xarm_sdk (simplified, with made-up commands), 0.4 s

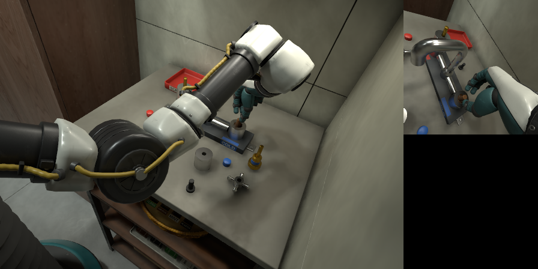R 585 -462 100, 0 0 -100, 85 53 0, 19, tips 15 30 124, 23 64 126, 6 64 125, -10 40 66, -21 39 59. Base. Camera 73 -540 500, 68 23 -70, 43 -90 11
arm.set_servo_cartesian([585.3, -462.2, 100.3, 179.7, 0.1, 122.0])
arm.set_gripper_position(169)
arm.move_thumb(15.2, 29.7, 124.4)
arm.move_index(23.4, 63.8, 125.6)
arm.move_middle(6.0, 63.9, 124.8)
arm.move_ring(-9.8, 39.8, 66.3)
arm.move_little(-21.2, 39.2, 59.5)
base.move(0.0, 0.0, 0.0)

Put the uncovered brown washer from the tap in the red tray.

arm.set_servo_cartesian([583.6, -462.0, 78.0, 180.2, 0.1, 122.1])
arm.set_gripper_position(29)
arm.move_thumb(15.3, 38.1, 124.4)
arm.move_index(23.5, 53.6, 125.8)
arm.move_middle(6.0, 55.2, 125.8)
arm.move_ring(-9.9, 39.8, 66.4)
arm.move_little(-21.0, 39.1, 59.0)
base.move(0.1, 0.0, 0.0)
